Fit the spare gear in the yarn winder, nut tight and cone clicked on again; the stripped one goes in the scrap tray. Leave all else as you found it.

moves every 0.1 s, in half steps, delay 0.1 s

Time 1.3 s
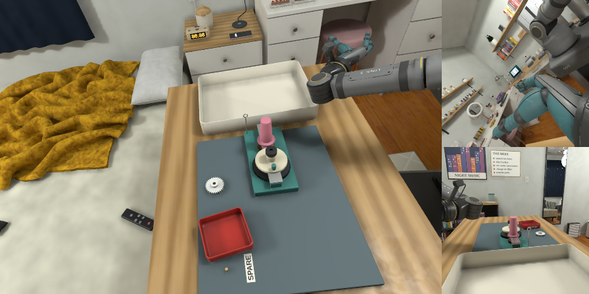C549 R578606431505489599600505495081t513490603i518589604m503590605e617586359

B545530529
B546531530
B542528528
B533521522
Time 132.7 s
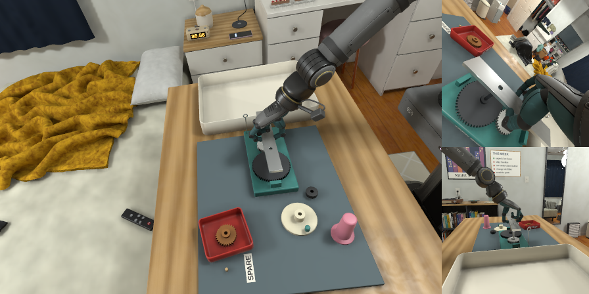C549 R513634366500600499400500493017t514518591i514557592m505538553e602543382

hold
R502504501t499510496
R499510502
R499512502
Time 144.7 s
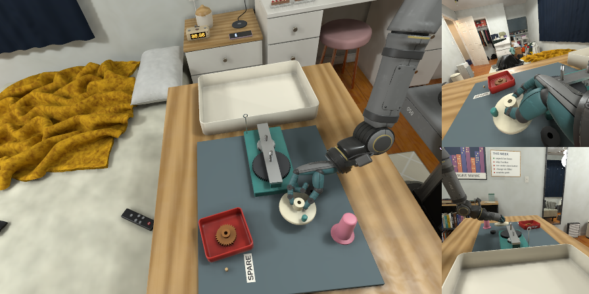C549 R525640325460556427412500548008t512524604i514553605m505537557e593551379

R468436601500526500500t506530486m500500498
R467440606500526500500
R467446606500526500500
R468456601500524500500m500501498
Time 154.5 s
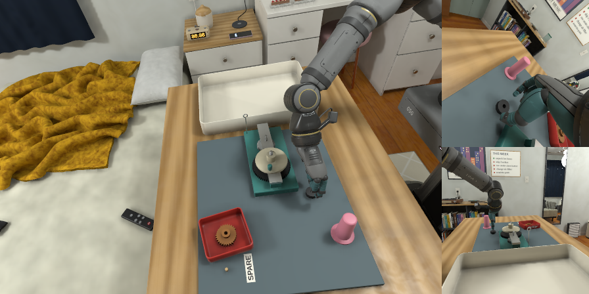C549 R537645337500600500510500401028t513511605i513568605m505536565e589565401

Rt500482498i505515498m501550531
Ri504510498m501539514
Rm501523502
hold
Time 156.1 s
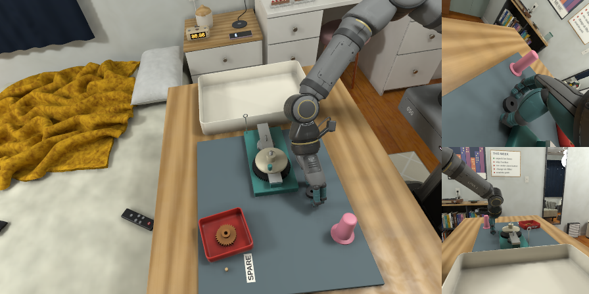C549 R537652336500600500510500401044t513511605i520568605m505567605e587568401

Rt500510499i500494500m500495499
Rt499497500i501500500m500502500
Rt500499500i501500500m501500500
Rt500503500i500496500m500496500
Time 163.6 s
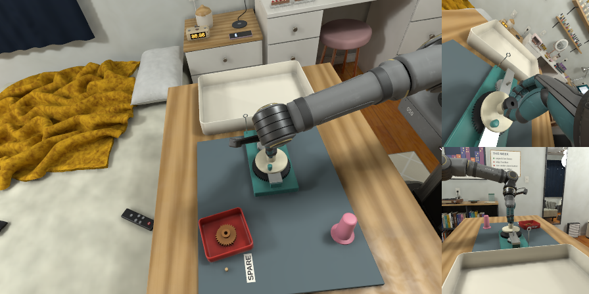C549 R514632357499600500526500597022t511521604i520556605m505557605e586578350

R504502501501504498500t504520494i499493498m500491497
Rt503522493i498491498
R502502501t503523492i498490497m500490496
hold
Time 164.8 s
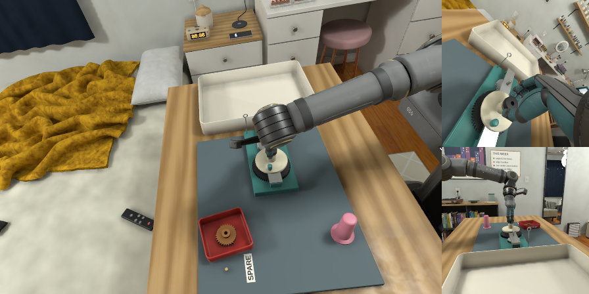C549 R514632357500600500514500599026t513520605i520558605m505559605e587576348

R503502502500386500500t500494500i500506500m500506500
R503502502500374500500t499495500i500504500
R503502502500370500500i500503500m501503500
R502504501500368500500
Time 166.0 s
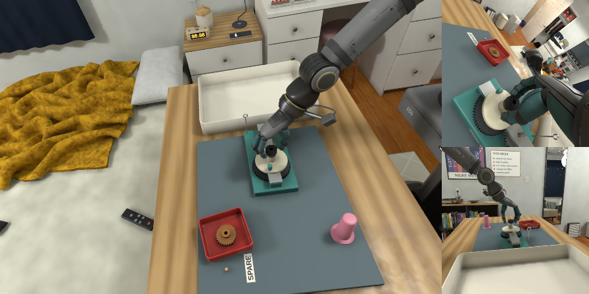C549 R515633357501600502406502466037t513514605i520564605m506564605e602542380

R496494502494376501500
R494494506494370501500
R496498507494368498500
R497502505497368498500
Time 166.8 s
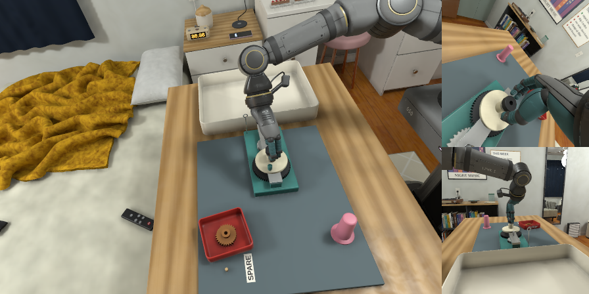C549 R514631357499600500522500402037t513514605i520564605m506564605e583575397

R504504501501474498500
hold
hold
hold
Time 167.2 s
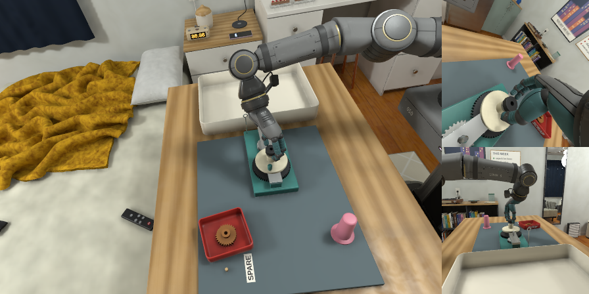C549 R514632357500600500539500408037t513514605i520564605m506564605e579584387

Rt500503500i500499500m500499500
Rt500507500i500495500m500495500
hold
Rt500506500i500495500m500495500
Rt500501500i500495500m500495500
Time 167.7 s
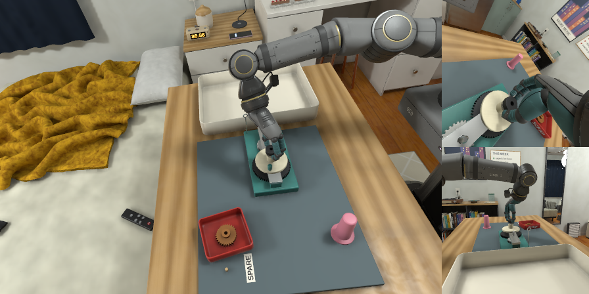C549 R514632357500600500539500408029t513519605i520560605m506561605e579584386

Rt500503499i500499500m500499500
Rt502521493i499492497m499492497
Rt504536484i498485494m499486493
Rt505538481i498483493m499483492
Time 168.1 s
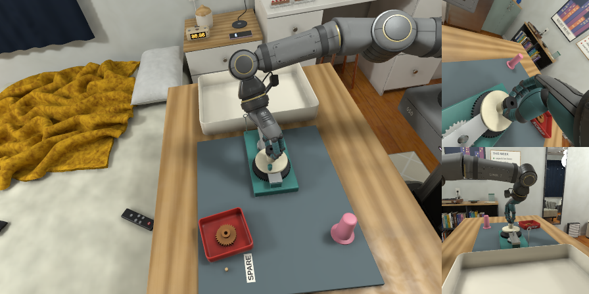C549 R514632357500600500538500408023t513522604i520557605m505557605e579584386

R500500500500514500500i498482494
R500500500500536500500t504536482
R500500500499570502500t504534484i497484495m499485494
R501500498499598502500t503530487i497486496m499486495
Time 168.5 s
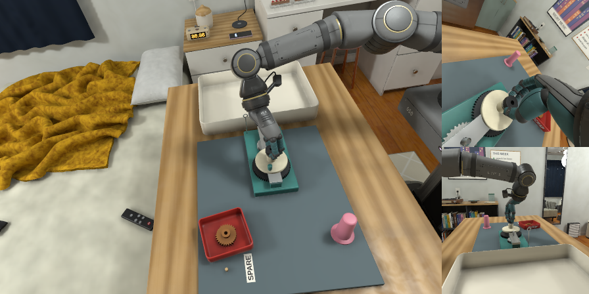C549 R514632357500600501527500404021t513523604i521556605m505557604e580581390

R501500498500618500500t502526490i497488497m500489496
R501502498500626500500t501521493i498490497m501491497
R501502498500630500500t501518495i498492498m501493498
R501504498500630500500t501515496i498494498m500495498
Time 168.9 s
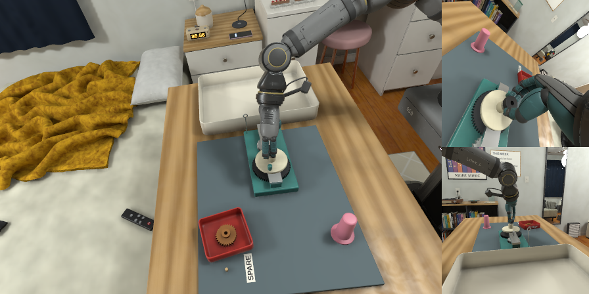C549 R514632357500600501461501408022t513522604i520556605m505557605e591563403

R500506500500626500500t502513497i499496499m500496499
R502506501499620502500
R501504503499614502500t503516495i499493498m500493497e538436350
R499504502499608502500t504522492i498490497m499490496e536460343
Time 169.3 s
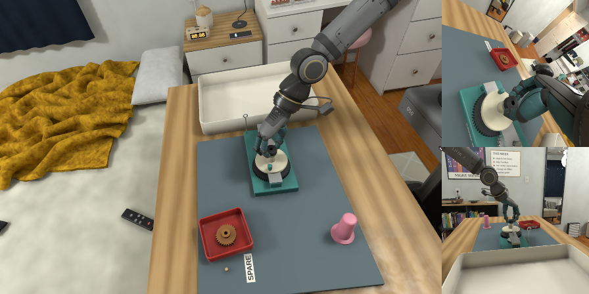C549 R515632357501600500409501458023t512522604i520557605m506558605e600546391

R499502502500604500500t504524491i498487496m499487495e530484349
R499502502503608499500t504528489i498485496m499486495
R497502501504618501500t504529488i498484495m500485495e520530359
R497500501504626501500
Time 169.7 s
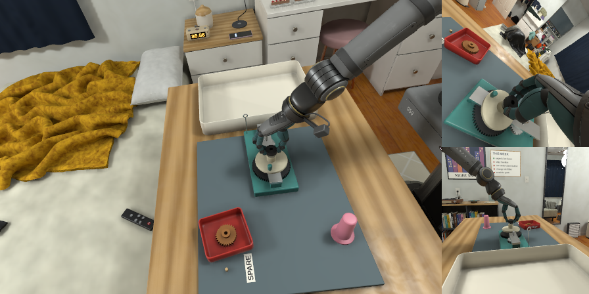C549 R515632357502600498402502520021t513524604i521557605m505558604e604542365

R497502501506630502500t503527489i497485495m500487495
R499502502504630501500t502525490i497487496m500489496
R499502502504630501500t502522492i498490497m500491496
R499502502503628499500t501519493i499491497m500492497
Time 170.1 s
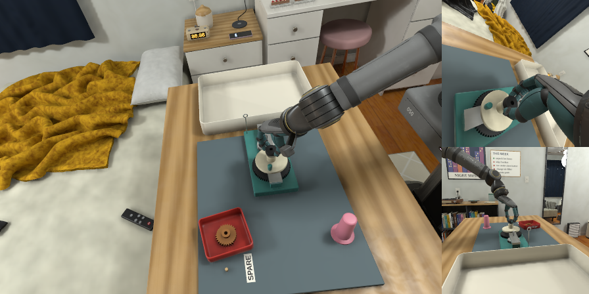C549 R514632357500600499443501582022t513522604i520557605m506557605e603552347

R499502502503628499500t501518494i499492498m499493497
R501502503501612498500t502518495i499493498m499494498
R502502501501592498500t503519494m500493497
R503502502501564498500t504520494i498492498m500492497
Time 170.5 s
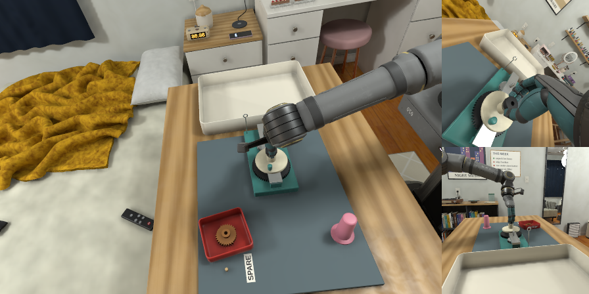C549 R514632357499600500511500599022t511522604i520556605m505557605e591570346

R503502502500536500500
R503502502t504522493i498490497m500490496
R503502502498504499500
hold
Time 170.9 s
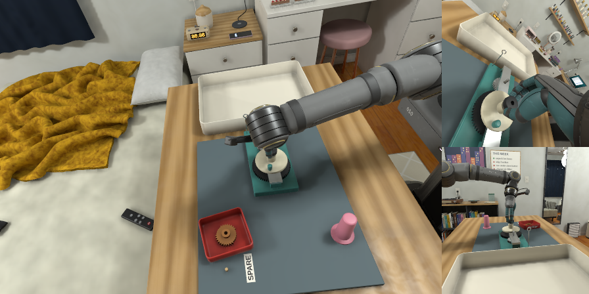C549 R514632357499600500533500595022t512522604i520557605m505557605e584583352

hold
hold
R502502501500492500500t501512497i499495499m500495499
R502502501500482500500t499500500i500499500m500499500
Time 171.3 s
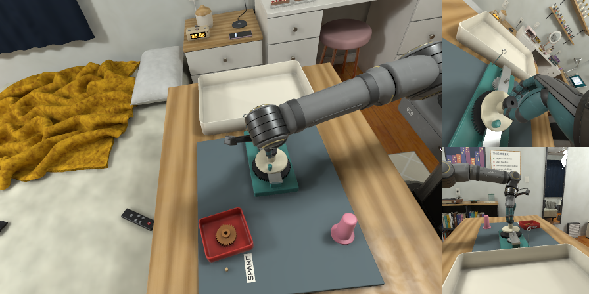C549 R514632357500600500533500594022t513522604i520557605m506557604e584584353

R501500503500458500500t500499500i500501500m500501500
R501502503500432500500t500499500i500502500m500502500
R502502501500410500500t500499500i500503500m500503500
R502502501500392500500t500498500i500503500m500503500
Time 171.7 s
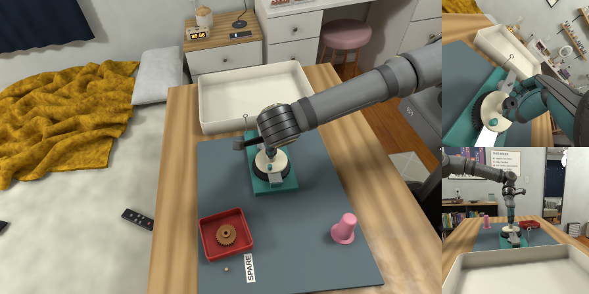C549 R514632357500600500506500600027t513520605i520558605m506559605e589574347

R502502501500378500500t499494500i500505500m500505500
R502502501500370500500t499494499m500503500
R504504501500368500500t500496499
R503504499500368500500t500499500
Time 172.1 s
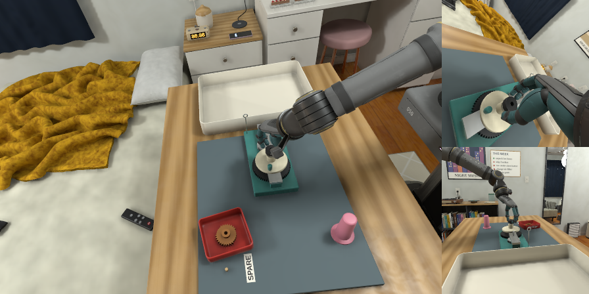C549 R514632357500600500440500580036t512514604i520563605m506564605e601555345

R502504501500370500500
R500502500499378502500
R499502502499388502500
R499500502497396501500m500501500e481484649
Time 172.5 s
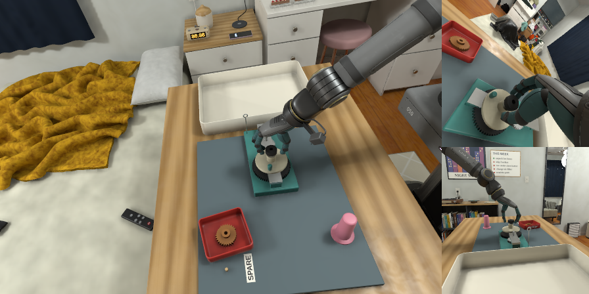C549 R515633357501600501401501517037t513514605i520564605m506564605e605543359

R498498503497398501500
R496498502497396501500e474528656
R496496502497388501500
R494494501494378501500
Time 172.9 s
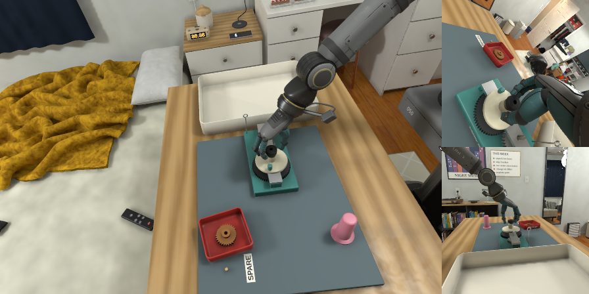C549 R515633357501600502410502457037t513514605i520564605m506564605e601543384

R495494504493372500500
R494496506493370500500
R496498507496368499500
R498502506497370498500
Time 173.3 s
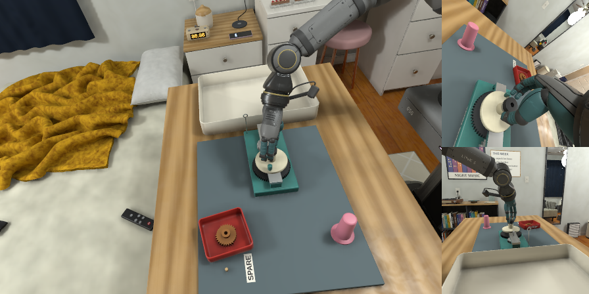C549 R514632356500600501464501407037t513514605i520564605m506564605e593559403

R499504504498384499500
R501506503498402499500
R503506502500434500500
R504504501501464498500
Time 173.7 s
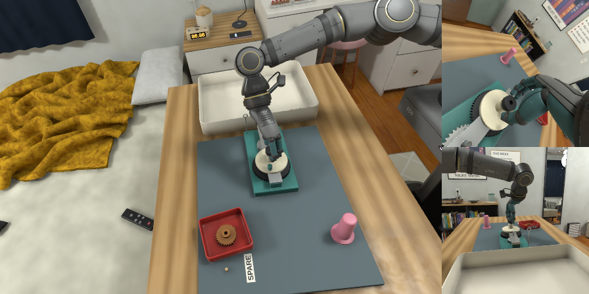C549 R514632357499600500529500404037t513514605i520564605m506564605e582578394

hold
R502502501
hold
hold
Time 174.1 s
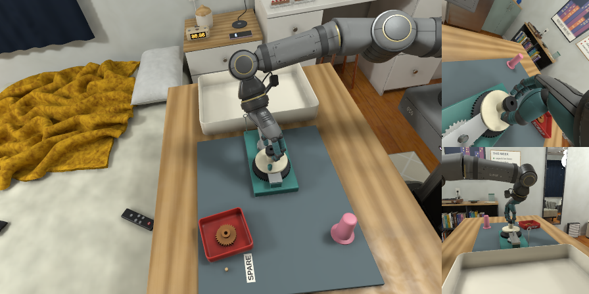C549 R514632357500600500539500408037t513514605i520564605m506564605e579584386

Rt500505500i500496500m500496500
Ri500495500
Rt500505500m500496500
Rt500505500i500496500m500496500
Rt500505500i500496500m500496500
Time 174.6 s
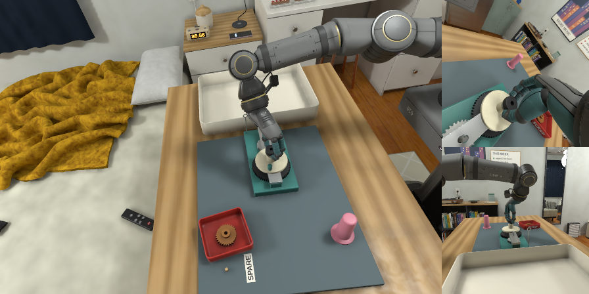C549 R514632357500600500539500408029t513519605i520559605m506560605e579584386

Rt500502500m500496500
Rt501513497i499495499m499495499
Rt503529489i498487496m499488495
R500502500500508500500t504538481i498482493m499484492
R500502500500526500500t504533484i498484494m499485493
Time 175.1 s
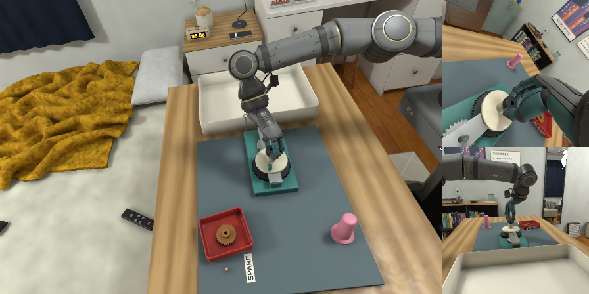C549 R514632357500600500538500408022t513522604i520557605m505557605e579584386

R500500500500554500500t503532486i498483494
R501500498500586500500t503529488i497485495m500486495
R501500498499612502500t502526490i497486496m500488496
R501500498499626502500t502523492i497489497m500490497
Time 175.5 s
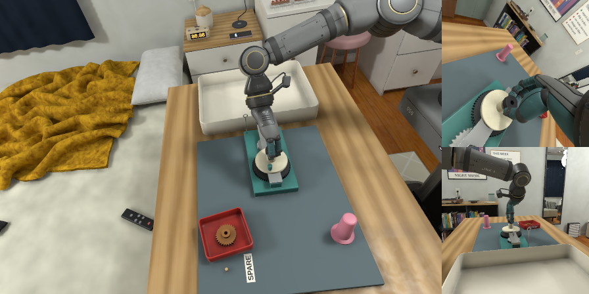C549 R514632357500600501505501400021t513522604i521556605m505556604e583575397

R503502499499630502500t501519494i498491497m500493497
R501504498500630500500t501515496i498493498m500495498
R501506498500626500500t501512497i499495499m501496499
R500506500500622500500
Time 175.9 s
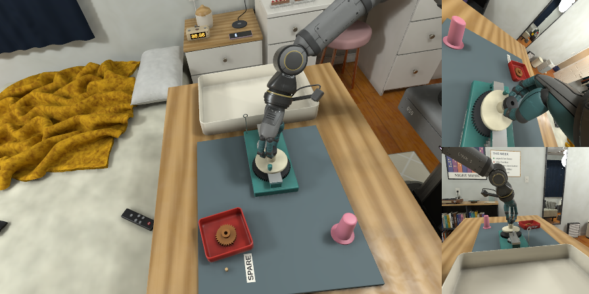C549 R514632357501600501435501424022t511522604i520556605m505557605e595555402

R502506501500616500500t503516496i499493498m500494498
R502504501499610502500t504518495i498491498m500492497e537452344
R500502500499604502500t504519494i498490497m499490497
R499504502500606500500t504521493i498488496m500489496e529500353
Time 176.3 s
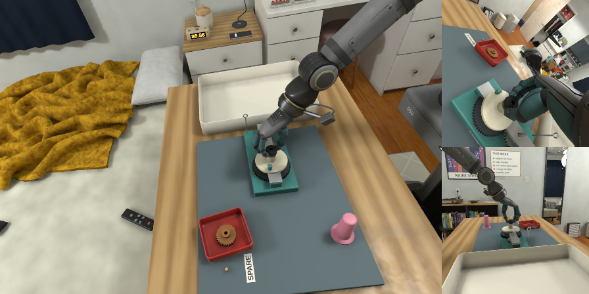C549 R515632357501600500402501483022t512523604i521557605m505558605e602542380

R499502502503614499500
R499502502504622501500
R497500501506628502500t503522492i497487496
R497500501506630502500e478570418
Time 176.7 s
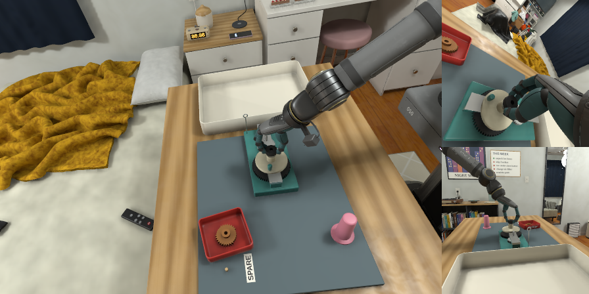C549 R515632357501600498412502548022t513523604i521557605m506557604e605544356

R499502502504630501500i497488497
R499502502503630499500
R499502502503630499500
R500502500501620498500t503522493i499490497m499492497
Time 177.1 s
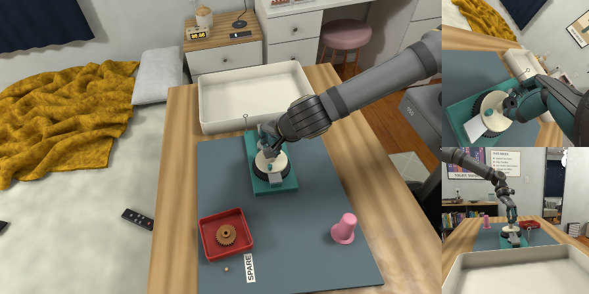C549 R514632357500600499471500596022t512521604i520556605m506557604e599558344

R502502501500600500500t504521494m499492498
R502502501500576500500t504519494i499492497
R503502502500546500500t504518495i498492498m500493498
Rt504517496
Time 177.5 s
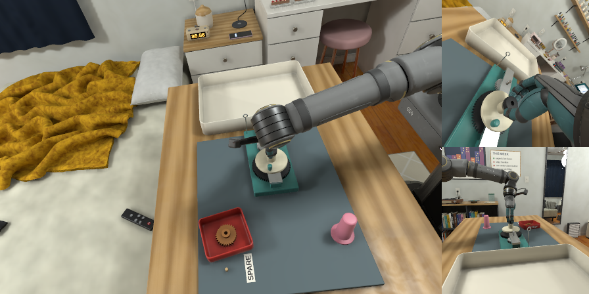C549 R514632357499600500527500596022t512522604i521556605m505557605e587577349

Rt504516496i498492498
hold
Rt502515496m500494498
Rt501511498i499495499m500496499
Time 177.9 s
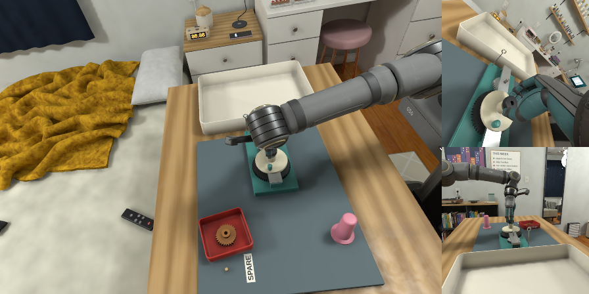C549 R514632357499600500532500595023t514521605i520557605m505557605e584582352

R499502502500494500500t500503500i500498500m500499500
R499502502500482500500t500499500i500501500m500501500
R499502502500456500500t500499500i500501500m500502500
R500502500500430500500t500499500i500502500m500502500
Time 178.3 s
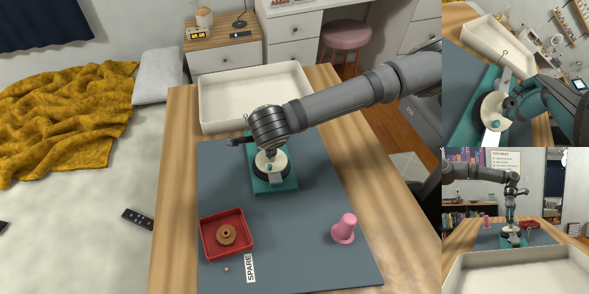C549 R514632357500600500527500596026t513520605i520558606m505558605e585581351

R502502501500408500500t500498500i500503500m500502500
R503502502500390500500t500494499i500506500m500506500
R503502502500376500500t499494499m500505500
R503502499500370500500t500496500
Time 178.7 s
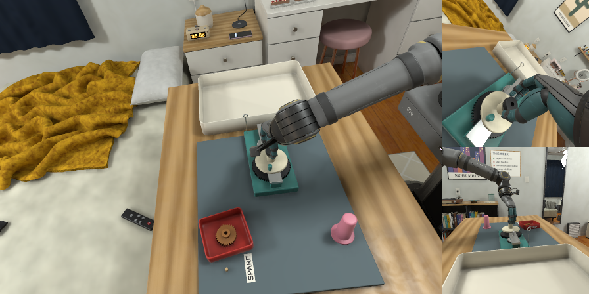C549 R514632357500600500473500596033t513516605i520562606m505562605e596564344

R503504499500368500500t500499500
R502504501500368500500
R502506501500370500500t500501500
R502504501500380500500
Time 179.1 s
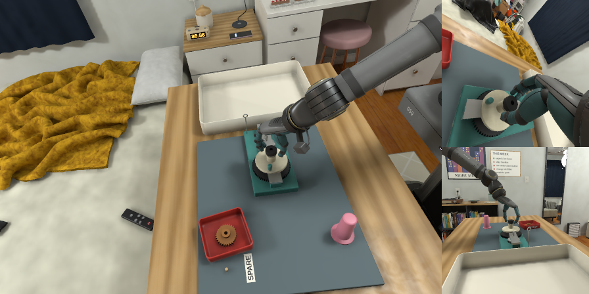C549 R514632357501600500413501549038t513514605i520564606m505564605e605548350

R499502502499390502500e488468639
R499498502497396501500e481488649
R496498502497400501500
R496498502497400501500
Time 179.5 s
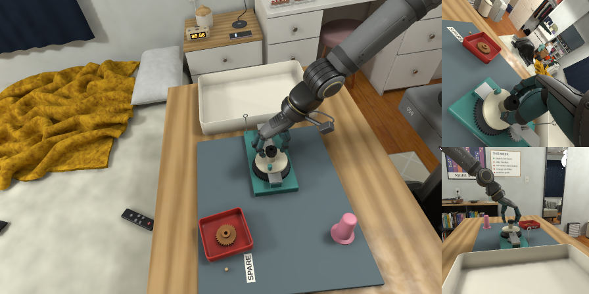C549 R515633357501600501401501485037t513514605i520564606m505564605e603542371

R494496501496390499500e470558656
R495494504494380501500
R495494504493372500500
R496496507494368501500
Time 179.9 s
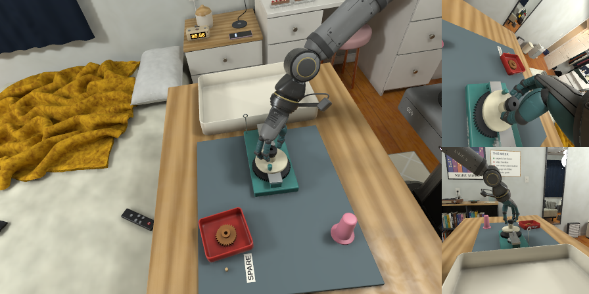C549 R515633356500600502431502427037t513514605i520564606m505564605e598550396

R497498505496368499500
R498502506497370498500
R501504503498384499500
R501506503498402499500
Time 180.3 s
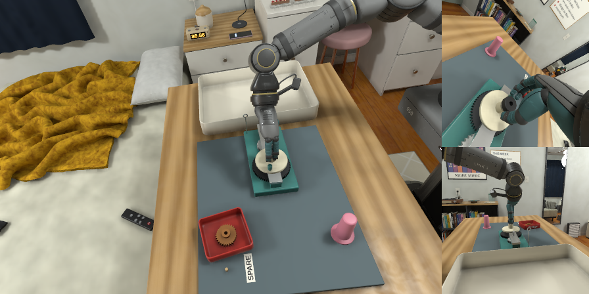C549 R514632357500600500502500400037t513514605i520564606m505564605e587569402

R503506502500434500500
R504504501501466498500
R504502501501488498500
R502502501
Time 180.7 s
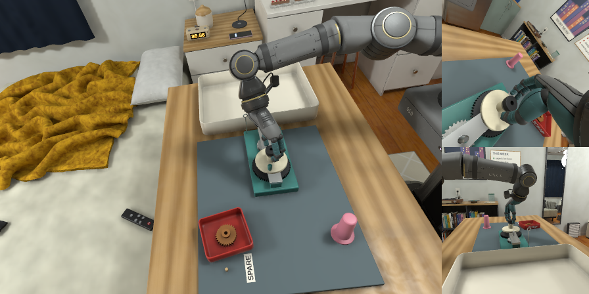C549 R514632357500600500538500407037t513514605i520564606m505564605e579583388

hold
hold
hold
Rt500505500i500494500m500495500
Rt500506500
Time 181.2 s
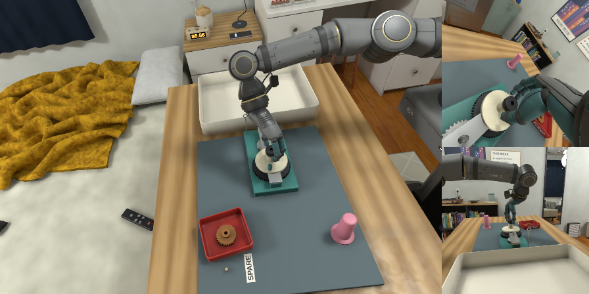C549 R514632357500600500538500408037t513514605i520564606m505564605e579584387

Ri500494500m500495500
Rt500505500i500495500m501495500
Rt500504499i500497499m500498499
Rt501519494i499490497m500492497
